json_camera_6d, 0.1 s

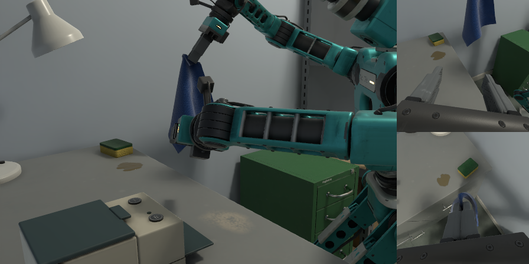R -14 -217 1088, -56 81 17, -19 -33 93, 5. L -12 17 796, -21 13 97, 97 18 19, 71. Camera 1161, -3 -96 -26
{"right": {"position": [-0.014, -0.217, 1.088], "rotation": [-0.803, -0.491, -0.338, -0.190, -0.327, 0.926], "gripper": 0.005}, "left": {"position": [-0.012, 0.017, 0.796], "rotation": [0.150, -0.975, 0.165, 0.965, 0.180, 0.190], "gripper": 0.071}}

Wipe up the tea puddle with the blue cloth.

{"right": {"position": [-0.054, -0.217, 1.060], "rotation": [-0.747, -0.539, -0.388, -0.235, -0.331, 0.914], "gripper": 0.000}, "left": {"position": [-0.017, 0.017, 0.795], "rotation": [0.057, -0.993, 0.100, 0.955, 0.084, 0.285], "gripper": 0.068}}
